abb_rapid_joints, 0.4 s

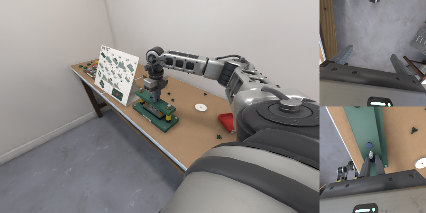R joints 70 67 -67 91 -98 94 22, 452 -401 906, 0 0 -100, -1 -100 0, 14. L joints 133 35 -113 86 124 -97 46, 450 187 1143, 0 0 -100, 0 100 0, 110. Torso joints 384. Base. Head -46 40. Camera 99 -61 1267, 53 -55 -64, -72 -70 0
T_ROB_R: MoveAbsJ [69.6,66.9,-67.3,90.5,-97.8,93.9,22.4], vmax, fine, tool0;
T_ROB_R: g_MoveTo 14.5;
T_ROB_L: MoveAbsJ [133.4,35.4,-112.9,86.3,123.9,-96.9,45.9], vmax, fine, tool0;
T_ROB_L: g_MoveTo 110.0;
Set_torso [384.2];
Set_base [0.0,0.0,0.0];
Set_head [-45.8,40.1];

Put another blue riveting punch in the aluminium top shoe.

T_ROB_R: MoveAbsJ [69.3,66.8,-67.4,90.4,-98.0,93.4,22.4], vmax, fine, tool0;
T_ROB_R: g_MoveTo 24.5;
T_ROB_L: MoveAbsJ [133.4,35.3,-112.9,86.2,123.9,-96.9,45.9], vmax, fine, tool0;
